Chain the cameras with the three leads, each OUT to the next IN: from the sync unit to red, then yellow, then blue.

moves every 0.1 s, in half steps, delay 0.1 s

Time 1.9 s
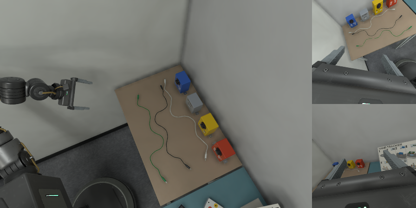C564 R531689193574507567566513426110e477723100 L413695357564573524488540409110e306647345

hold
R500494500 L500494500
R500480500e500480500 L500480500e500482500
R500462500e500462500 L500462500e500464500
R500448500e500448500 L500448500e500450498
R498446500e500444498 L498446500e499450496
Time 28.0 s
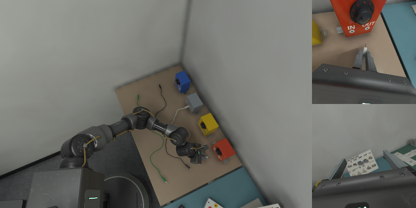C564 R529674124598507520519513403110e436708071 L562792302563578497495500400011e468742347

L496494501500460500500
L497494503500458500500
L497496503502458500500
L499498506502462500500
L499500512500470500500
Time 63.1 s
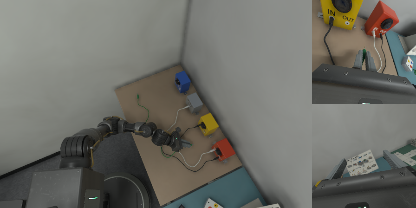C564 R529674124598507520519513403110e436708071 L541786321583555496516469406010e422766344

L553516569489464503500
L540526561493472502500
L525530547496482501500
L512524528
hold
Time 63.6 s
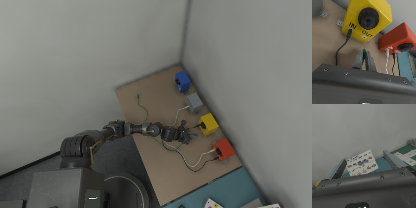C564 R529674124598507520519513403110e436708071 L551791335581557511538463415010e431768339

hold
hold
hold
L522500510
L542500521
L544500521
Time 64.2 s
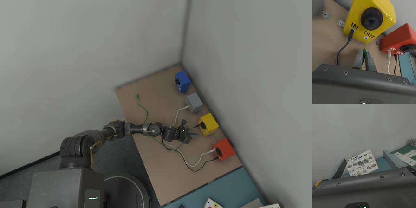C564 R529674124598507520519513403110e436708071 L553792336581557511538463415010e432768339

L530502513
L521500507
L518496509
L515498508
hold
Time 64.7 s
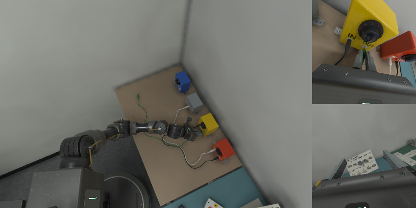C564 R529674124598507520519513403110e436708071 L560792339581558511538463415010e439765339

hold
hold
hold
L513500505
L522498510
L522498510e518498492
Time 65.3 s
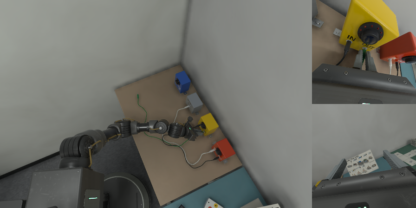C564 R529674124598507520519513403110e436708071 L561792340581558511538463415010e440765339

hold
hold
hold
L505500503
L498500500
hold
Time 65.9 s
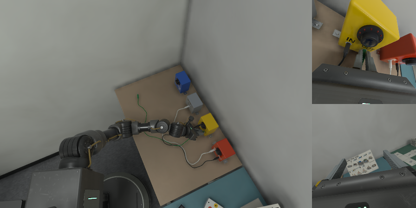C564 R528674124598507520519513403110e436708071 L562792340581558511538463415010e442765338

hold
hold
hold
hold
L499500498500500500518
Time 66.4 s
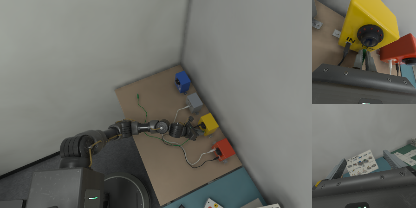C564 R529674124598507520519513403110e436708071 L562792340581557511538463415010e441765338

hold
hold
hold
hold
hold
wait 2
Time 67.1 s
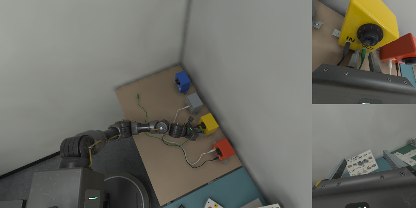C564 R529674124598507520519513403110e436708071 L562792340581557511538463415028e441765338

L481478493
L462456487
L435444494500496500500
L418448509501488502500e440506516
L404462530505478505500e433508514
